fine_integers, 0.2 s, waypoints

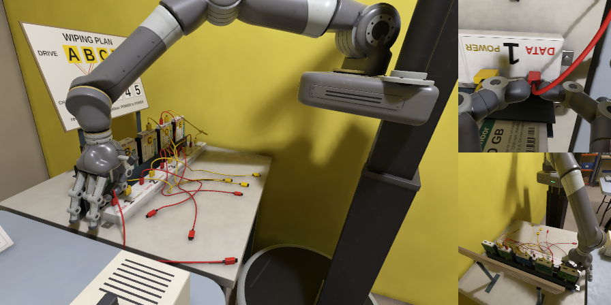R 512 498 62, 0 -5 -100, -32 95 -5, 7, tips 0 -17 158, 30 95 176, 0 14 160, -30 95 176. Base. Camera -54 755 454, 52 -76 -39, -80 -59 8
51158,49769,6160,5080,-30930,806,730,0,-1670,15822,3034,9483,17583,0,1390,15999,-3034,9458,17597,0,0,0

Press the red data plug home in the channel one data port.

51007,49581,5344,5083,-30886,857,0,0,-390,15036,3034,9490,17576,0,-517,14922,-3034,9465,17591,-7,1,2
